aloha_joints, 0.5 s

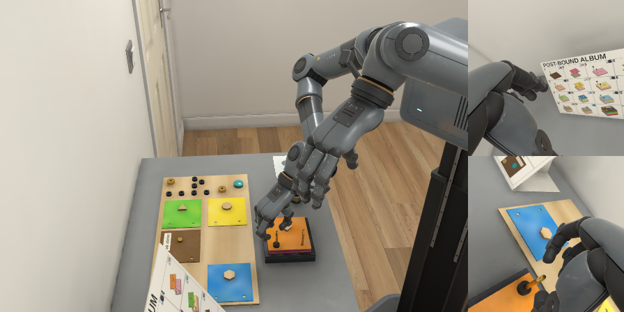R joints 3 61 -48 123 3 -60 75, 456 -227 934, 0 1 -100, 99 -10 0, 21, tips 18 20 108, 26 72 110, 6 44 75, -13 40 67. L joints 98 57 -64 86 -102 85 -129, 604 59 1367, 0 0 -100, -100 0 0, 96, tips 17 13 122, 29 -106 123, 6 -107 125, -18 -107 121. Torso joints 817. Base. Camera 1103 476 1858, -49 -66 -58, -79 61 -3
[1.718, 0.995, -1.123, 1.501, -1.788, 1.479, -2.256, 1.00, 0.017, 0.013, 0.122, 0.029, -0.106, 0.123, 0.006, -0.107, 0.125, -0.018, -0.107, 0.121, 0.049, 1.071, -0.839, 2.150, 0.060, -1.048, 1.311, 0.22, 0.018, 0.020, 0.108, 0.026, 0.072, 0.110, 0.006, 0.044, 0.075, -0.013, 0.040, 0.067, 0.817, 0.000, 0.000, 0.000]

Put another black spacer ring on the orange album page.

[1.718, 0.996, -1.122, 1.501, -1.787, 1.479, -2.258, 1.00, 0.017, 0.013, 0.122, 0.029, -0.106, 0.123, 0.006, -0.107, 0.125, -0.018, -0.107, 0.121, -0.143, 1.412, -0.572, 2.244, 0.280, -0.871, 1.348, 0.22, 0.018, 0.021, 0.108, 0.026, 0.072, 0.109, 0.006, 0.044, 0.074, -0.013, 0.040, 0.067, 0.817, 0.000, 0.000, 0.000]
